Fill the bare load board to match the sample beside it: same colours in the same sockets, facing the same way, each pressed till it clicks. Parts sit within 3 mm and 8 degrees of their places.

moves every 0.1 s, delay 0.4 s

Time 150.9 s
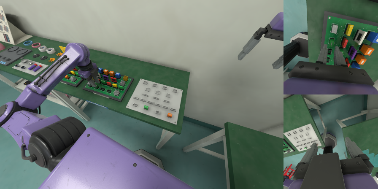C554 R600558327500600500589500454094e601529248 L433621354500600501534499594029e381590291

L564500469
L564500470
L564500470
L564500471
L564500470
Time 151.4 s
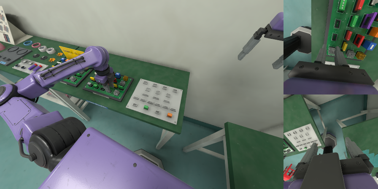C554 R600558327500600500589500454094e601529247 L458620343499600500534500594029e385574303

L564500470
L562501470
L558503473
L547509478
L535514484
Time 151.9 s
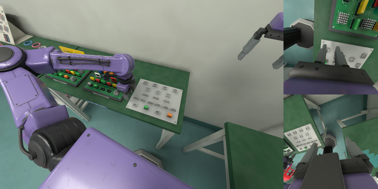C554 R600558327500600500589500454094e601529247 L485620330499600500534500594029e404549319

L520517491
L509515496
hold
L500504500
hold
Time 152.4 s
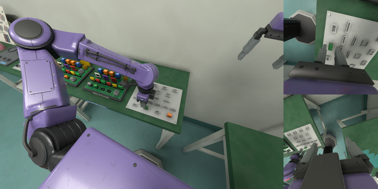C554 R600558327500600500589500454094e600529247 L504624321499600500534500594029e426539327

hold
L500507501e501506503
L500513501e502509505
L500515501
L500511500
hold
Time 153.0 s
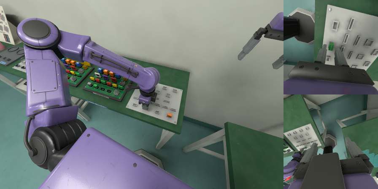C554 R600558327500600500589500454094e600529247 L505627321500600500534500594029e427540328

hold
hold
L500500500500500500471
hold
hold
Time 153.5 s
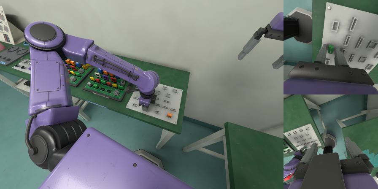C554 R600558327500600500589500454094e600529247 L505631321500600500534500594029e428543329

hold
L500500500
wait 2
L500491500
L499481500
L495466503
L487459506
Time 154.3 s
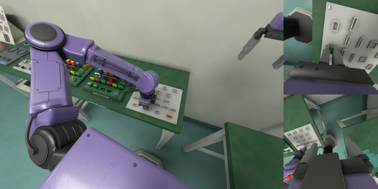C554 R600558327500600500589500454094e600529247 L505631321500600500534500594014e428543329

L469465515e457502483
L452478523e443518481
L440491529e436533478
L437497530e438540474
L437500530e444547471
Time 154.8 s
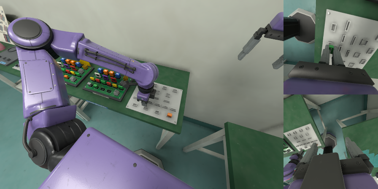C554 R600558327500600500589500454094e600529248 L501618323501600500534499594014e420539324

L437501529
L437501530
L437501530
L437501530
L437502530
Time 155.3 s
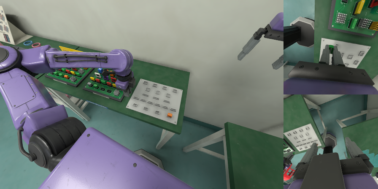C554 R600558327500600500589500454094e601529247 L474616336501600500534500594014e393557312

L439504529
L444508527
L458516520
L473523512
L487524505
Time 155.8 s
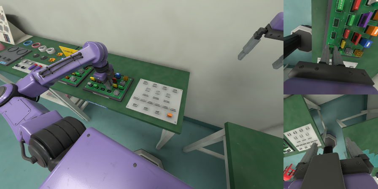C554 R600558327500600500589500454094e601529247 L445616350501600500535500594014e383582299

L495519502
L499511501
hold
hold
hold
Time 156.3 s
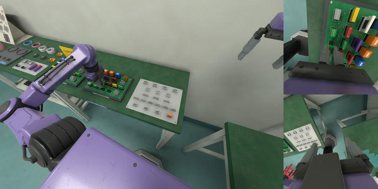C554 R600558327500600500589500454094e601529247 L435624354500600500534500594014e382591293

L500503499
L500507499
L500511499
L500512500
L500513500
L500512500
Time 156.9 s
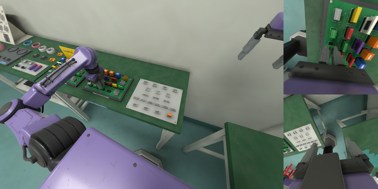C554 R600558327500600500589500454094e600529247 L435627354500600500534500594014e382592293

L500513500
hold
hold
hold
L500506500
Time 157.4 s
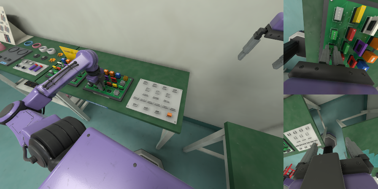C554 R600558327500600500589500454094e600530248 L435629355500600501534499594014e382593293

L500501499499500500510
L500499499
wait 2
L501496499
L503488499
L508478497
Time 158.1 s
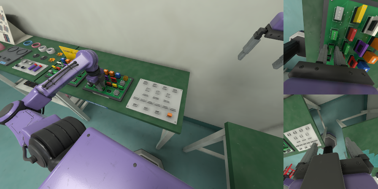C554 R600558327500600500589500454094e601529247 L435629354500600500534500594024e382593292

L522475490
L538479483500500500505
L552488477
L559495474
L561499472
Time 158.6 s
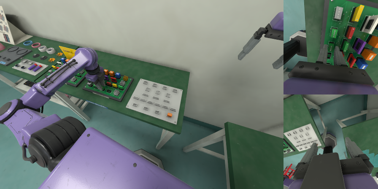C554 R600558327500600500589500454094e601529247 L437624353500600500534500594024e382589294

L562500472
L562500472
L563500472
L563500471
L564500472
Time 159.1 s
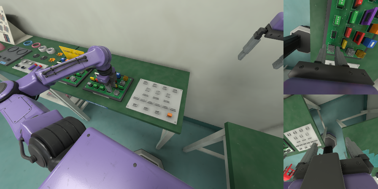C554 R600558327500600500589500454094e600529247 L460620343499600500534500594029e387568307

L564500472
L564500472
L564500471e567474517
L564500471e567481513
L563500471e567486509
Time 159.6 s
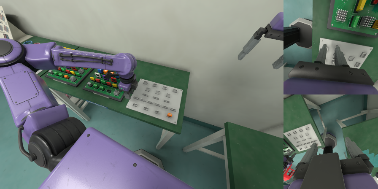C554 R600558327500600500589500454094e600529247 L487620331499600500534500594029e410542321

L563500472e567489503
L561501473e564493499
L558503474e560498496
L547508479e550503497
L535514485
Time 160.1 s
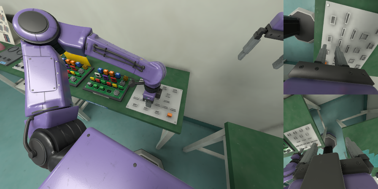C554 R600558327500600500589500454094e601529247 L517620318499600500534500594029e441533326

L520516492
L509515497
L502509500
hold
L500501501
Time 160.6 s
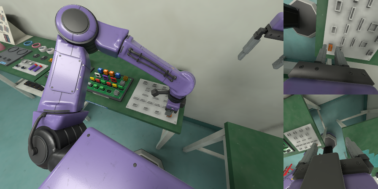C554 R600558327500600500589500454094e600530248 L535624310499600500534500594029e462534325

hold
hold
L500507500
L500513500
L500515500
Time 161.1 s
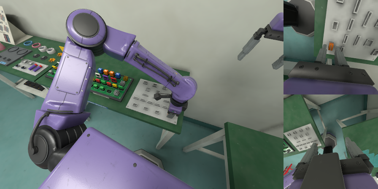C554 R600558327500600500589500454094e601530247 L537627309500600500534500594029e463535325

L500511500
hold
hold
hold
L500500500500500500471
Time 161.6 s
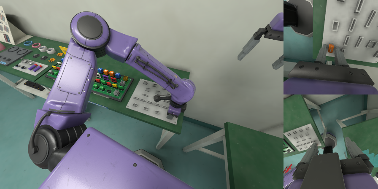C554 R600558327500600500589500454094e601530247 L537631309500600500534500594029e465536326

hold
hold
hold
hold
hold
L500491500
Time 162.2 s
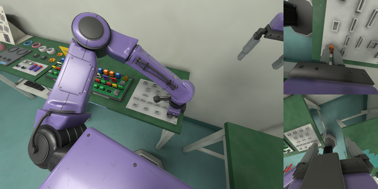C554 R600558327500600500589500454094e601530247 L537632309500600500534500594014e465536326

L499481501e491494498
L494466503e482488497
L486460506e473486497
L470465513e458486499
L454478521e445493501
L442490526e436501503
L438497529e432508501
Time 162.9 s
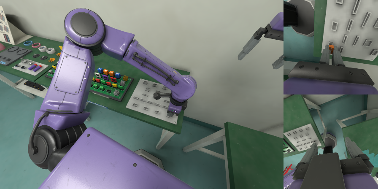C554 R600558327500600500589500454094e600529247 L535622310500600500534499594014e459533325

L437500528e432513497
L437501528e432518493
L437500528e432522488
L437500529e434527484
L437500529e436533479
